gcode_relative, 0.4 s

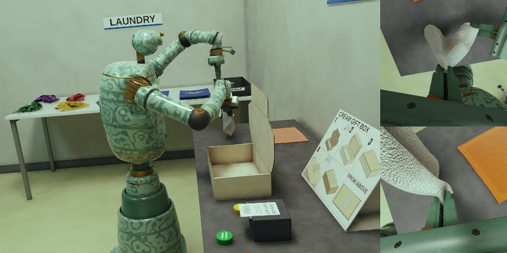R 492 -18 166, 22 62 -75, 94 -33 0, 3. L 453 90 333, 2 -4 -100, -40 -91 3, 3. Base. Camera 269 -1857 638, 1 96 -27, 100 -3 -8

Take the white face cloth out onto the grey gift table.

T1 G91 G1 X2.6 Y-14.9 Z14.8 A-3.5 B1.4 C3.3 S0.3
T2 G91 G1 X8.5 Y4.0 Z-5.5 A0.7 B-1.7 C-10.5 S0.3
